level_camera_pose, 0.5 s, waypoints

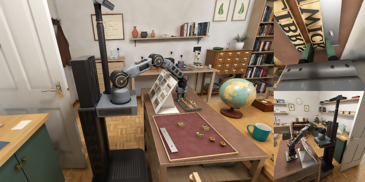R 400 536 1130, 0 100 0, -99 0 -16, 37. Base. Camera 574, -1 38 93, 100 3 0
R600634533500600500401500484037 B500500500

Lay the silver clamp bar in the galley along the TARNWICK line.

R600629530500600500401500483040
